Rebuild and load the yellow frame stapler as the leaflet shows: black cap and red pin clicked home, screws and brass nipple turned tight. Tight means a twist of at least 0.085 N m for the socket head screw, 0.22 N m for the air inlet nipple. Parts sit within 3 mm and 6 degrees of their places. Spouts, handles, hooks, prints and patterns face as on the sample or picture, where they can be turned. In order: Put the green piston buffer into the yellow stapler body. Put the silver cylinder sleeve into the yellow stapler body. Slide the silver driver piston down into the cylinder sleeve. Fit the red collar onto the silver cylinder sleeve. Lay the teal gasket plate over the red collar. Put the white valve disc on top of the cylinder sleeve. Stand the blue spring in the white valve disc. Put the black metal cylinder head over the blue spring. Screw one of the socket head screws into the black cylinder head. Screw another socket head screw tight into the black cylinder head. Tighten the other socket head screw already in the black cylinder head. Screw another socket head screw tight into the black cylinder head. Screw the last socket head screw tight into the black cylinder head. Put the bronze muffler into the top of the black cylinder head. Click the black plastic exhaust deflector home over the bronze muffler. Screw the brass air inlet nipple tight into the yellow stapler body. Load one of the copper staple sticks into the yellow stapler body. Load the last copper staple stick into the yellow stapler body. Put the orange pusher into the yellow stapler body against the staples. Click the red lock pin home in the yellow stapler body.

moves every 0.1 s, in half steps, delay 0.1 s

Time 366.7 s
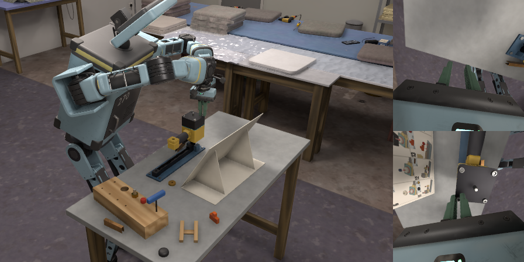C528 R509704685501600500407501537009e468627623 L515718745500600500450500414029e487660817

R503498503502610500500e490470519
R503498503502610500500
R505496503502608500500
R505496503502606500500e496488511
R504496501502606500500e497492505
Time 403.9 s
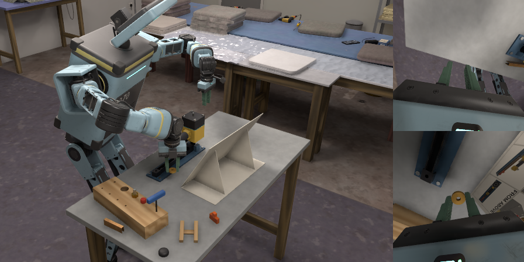C528 R478732616501600500599500515031e432645563 L515718745500600500450500414029e487660817

R515434550500480500500e526464523
R521446567500480502500e545472537
R526452580500478500500e553472545
R528458588502478500500e560476558
R529458592502480500500e559478562
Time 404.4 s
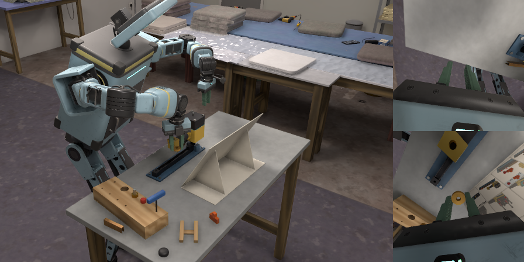C528 R483715631500600499594500535031e441635571 L515718745500600500450500414029e487660817

R527460592500478500500e559480569
R529460592500478500500e552480568
R529462592502480500500e549486573
R529460592502480500500e543484574
R527462592500478500500
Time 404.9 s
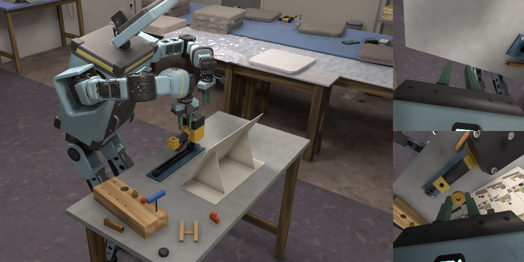C528 R490704656500600500585500553031e456630590 L515718745500600500450500414029e487660817

R526466588500478500500
R525468583502480498500
R521480567502484498500
R516494552500488500500
R512506534500492500500
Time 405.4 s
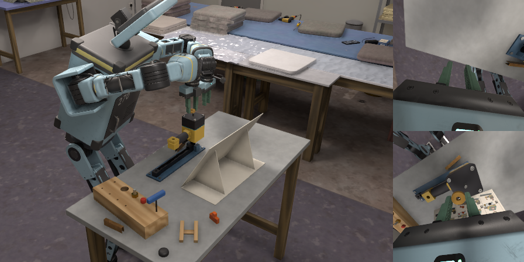C528 R497696679501600500573499568031e465627609 L515718745500600500450500414029e487660817

R505514515
R501514504
R500508500
hold
hold
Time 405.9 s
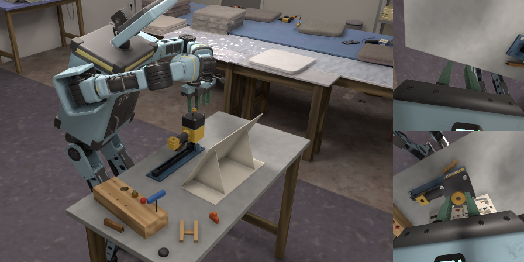C528 R498698684501600500571499571031e467629614 L515718745500600500450500414029e487660817

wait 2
R500506498
R498510498
R498512500
R498512502
R500518502
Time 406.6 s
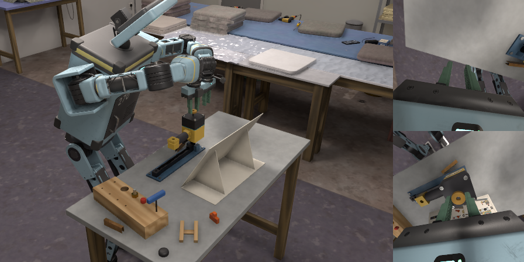C528 R498700684501600500571499571031e467630614 L515718745500600500450500414029e487660817

R500522500
R500522498
R500518500
R500510500
hold
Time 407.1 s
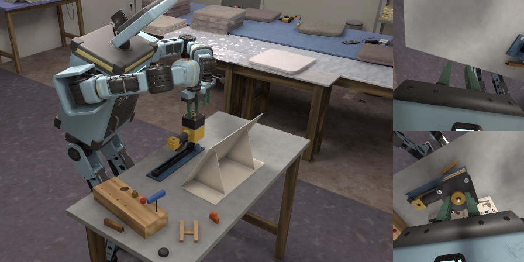C528 R498704684501600500571499571031e468633614 L515718745500600500450500414029e487660817

hold
hold
hold
R500506500500500500517
hold
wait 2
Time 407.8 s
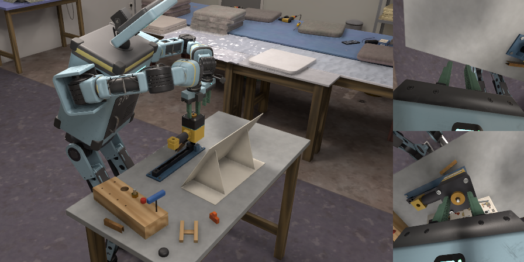C528 R499705684501600501571499571047e468633614 L515718745500600500450500414029e487660817

R497498497
R497488497
R499474494
R499468488
R495472470
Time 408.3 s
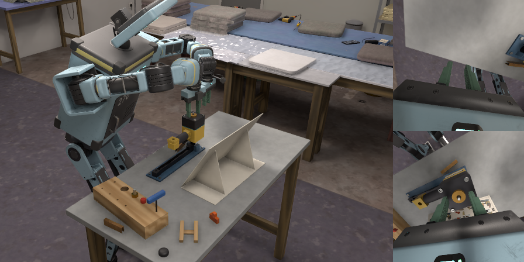C528 R498702683501600500571499571048e467631613 L515718745500600500450500414029e487660817

R492482445
R488494421500502500500
R486504403
R484512395
R484514393e450504417
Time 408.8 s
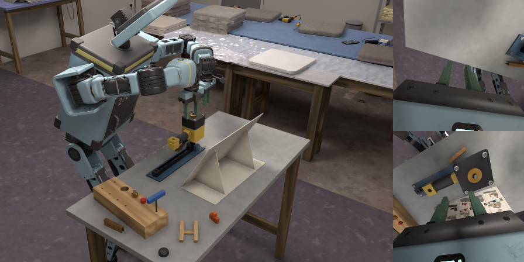C528 R496698667501600500571499570048e461629598 L515718745500600500450500414029e487660817

R484514395e445502422
R484514395
R484516393498502502500
R484514393
R484514393
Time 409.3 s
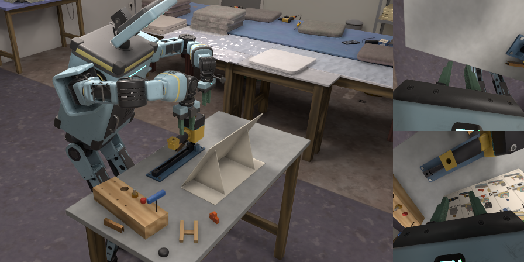C528 R492702638501600500572499570048e446632576 L515718745500600500450500414029e487660817

R484514393
R484514393e432514452
R484514393500502500500e431510458
R484512395
R484514395
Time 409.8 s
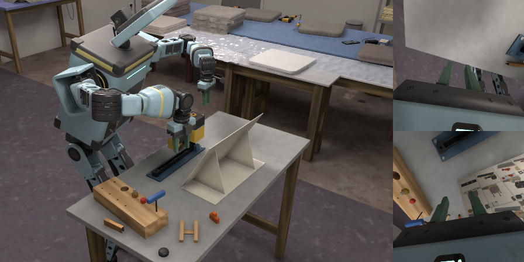C528 R488706608501600500572499569048e427636562 L515718745500600500450500414029e487660817

R484516393
R484514393
R484514395
R484514395500502500500
R484514395e467508491
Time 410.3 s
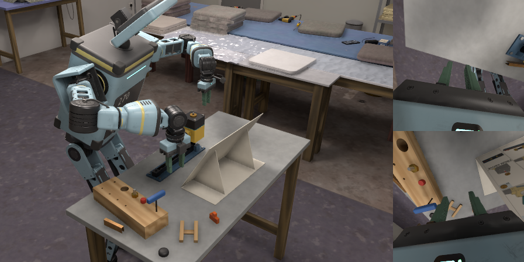C528 R484710579501600500572499569048e410642554 L515718745500600500450500414029e487660817

R484512395
R484512395498500500500
R484514393
R484514393500502500500
R484514395
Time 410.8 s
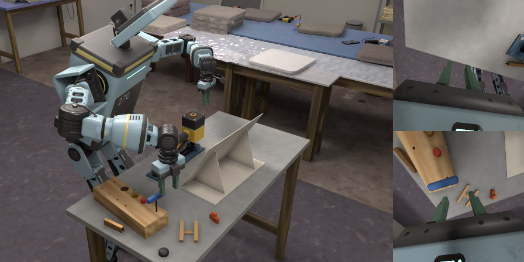C528 R479713550500600500573500568048e403646552 L515718745500600500450500414029e487660817

R486516401
R487520407498500500500e517508502
R490530420e524506505
R492542436e526516504
R494556456
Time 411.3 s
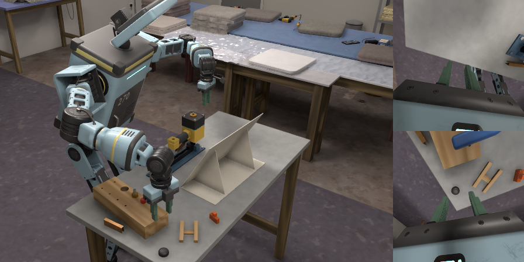C528 R476719523500600501573500568048e406649553 L515718745500600500450500414029e487660817

R494574473
R499576486
R501572494
R502554500
R500536500
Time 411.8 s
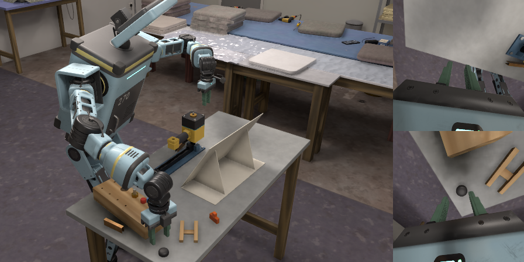C528 R475737516500600500573500568048e412657554 L515718745500600500450500414029e487660817

R500518500
R500508500
hold
hold
hold
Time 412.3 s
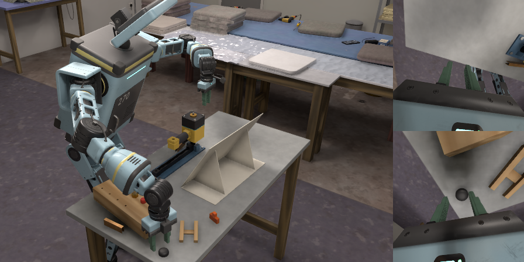C528 R475743516500600500574500568048e414660555 L515718745500600500450500414029e487660817

hold
R510512498
R520526496
R516534498
R506532499
R500522500
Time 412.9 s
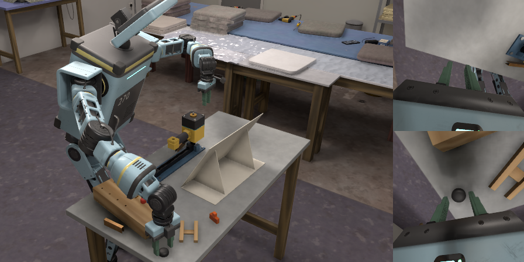C528 R478748516500600500573500568048e419664557 L515718745500600500450500414029e487660817

R500512500
R500506500
hold
hold
R500500500
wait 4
R500500502
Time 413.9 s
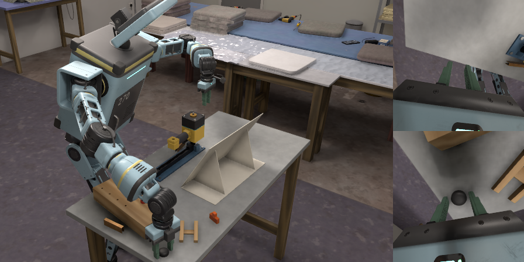C528 R478751516500600500574500568048e420666558 L515718745500600500450500414029e487660817

hold
hold
hold
R500500500500502500478
hold
hold
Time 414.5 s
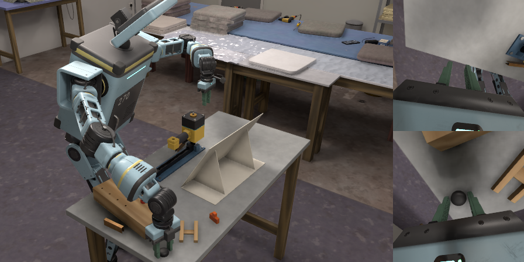C528 R478751516500600500574500567036e420666557 L515718745500600500450500414029e487660817

hold
R500494500
R500482500
R500460500
R500430500
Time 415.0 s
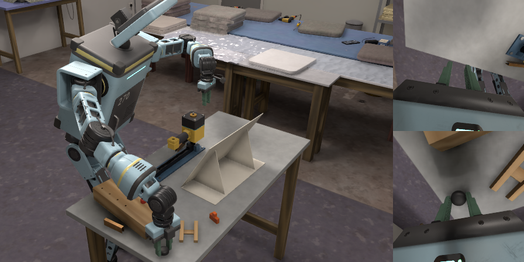C528 R478748516500600500574500567034e419665557 L515718745500600500450500414029e487660817

R501410504
R501408512
R504418526e473452492
R505432542
R508448562
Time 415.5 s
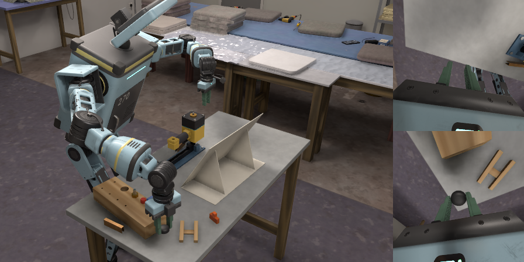C528 R478725520500600500574500567034e412653554 L515718745500600500450500414029e487660817

R510464582
R513474595
R513480604
R515480609
R515482611e505484503
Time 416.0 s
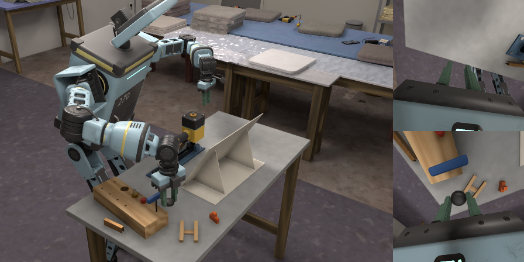C528 R481717544500600499574500567034e405647553 L515718745500600500450500414029e487660817

R517480611e518478506
R517480609
R515482609
R515482609
R515480609
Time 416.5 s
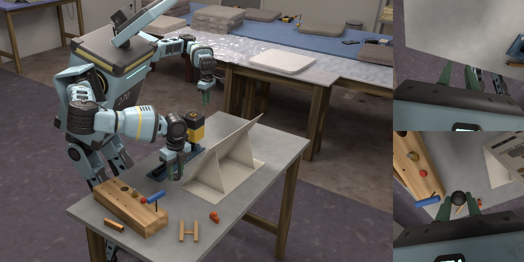C528 R485711575500600500574500567034e410643554 L515718745500600500450500414029e487660817

R515480609500498500500e550478520
R515480611e555476524
R515480611e558478528
R515480609e561474535
R515484609502500500500e565476541
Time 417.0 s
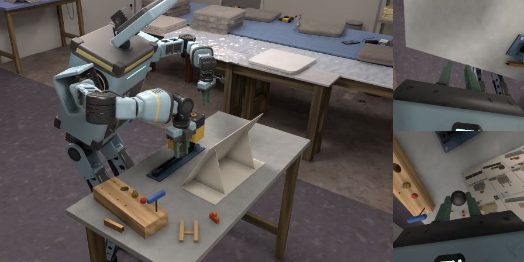C528 R489706605500600500574500568034e424637560 L515718745500600500450500414029e487660817

R517480611
R515482611
R515476609
R515480609
R515482609
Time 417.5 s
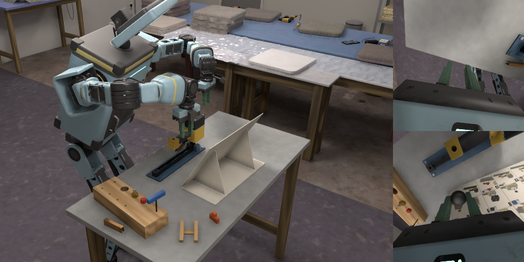C528 R492701635500600500574500568034e443631574 L515718745500600500450500414029e487660817

R515482609e558480577
R515480611e554478582
R515480611
R514484608
R515484601
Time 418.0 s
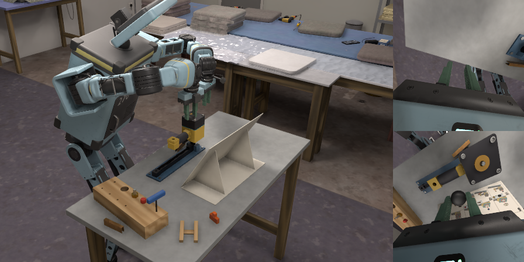C528 R496696665500600500574500568034e459627596 L515719745500600500450500414029e487660817

R511492586
R507504566
R506514544
R502520520
R501516506
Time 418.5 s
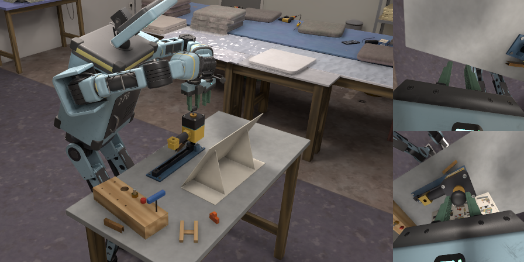C528 R498696684500600500574500568034e466627614 L515718745500600500450500414029e487660817

R500508500
hold
hold
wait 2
R500504498
R498508498
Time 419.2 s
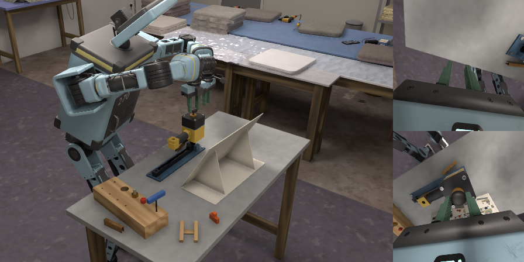C528 R498698684500600501574499568034e467628614 L515718745500600500450500414029e487660817

R498512500
R498512500
R500514500
R500516500
R500512500
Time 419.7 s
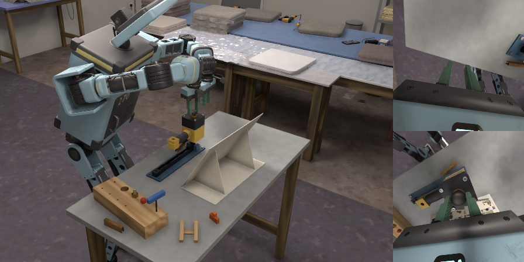C528 R498701684500600501574499568034e467630614 L515718745500600500450500414029e487660817

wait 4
R500510500
R500516500
R500524500
R500532500
R500540498
